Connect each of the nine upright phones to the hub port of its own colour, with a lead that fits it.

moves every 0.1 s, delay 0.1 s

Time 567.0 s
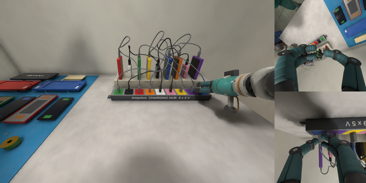C533 R570552334500555584400503499005t500487646i512510647m488509647e624479252 L449474316526597500426520564016t500517629i512484630m488484630e388450267 E500533

Rt500535476i500474485m500473484
Rm500473484
Ri500474485
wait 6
R499499499
hold
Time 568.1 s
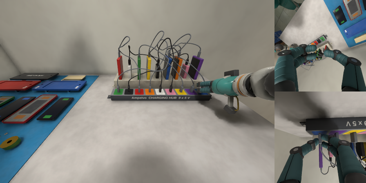C533 R570552334500555584400502499002t500490645i512509646m488508646e624480252 L449474316526597500426520564016t500517629i512484630m488484630e388450267 E500533

hold
hold
R500501499503500501500
R501503499506500502500
R501505499504500502500
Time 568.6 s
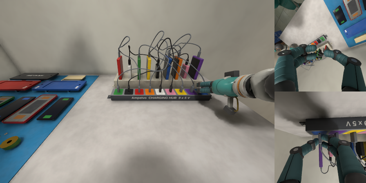C533 R570553334500552585400502499002t500490645i512509646m488509646e625480252 L449474316526597500426520564016t500517629i512484630m488484630e388450267 E500533

R501507499
R500509499
R500511499
R501512499
R501514499
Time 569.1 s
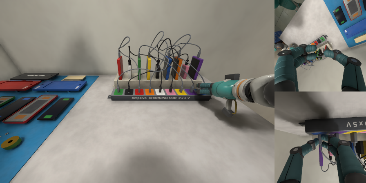C533 R570553334499549587400501499001t500490644i512509645m488509646e625483251 L449475316526597500426520564016t500517629i512484630m488484630e388450267 E500533

hold
hold
hold
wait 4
R500510498
R500508498
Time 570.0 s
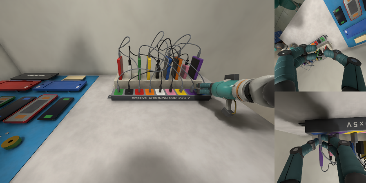C533 R570553334499549587400501499001t500490644i512509645m488509646e625483251 L449475316526597500426520564016t500517629i512484630m488484630e388450267 E500533

R500505498
R500503498
hold
hold
hold
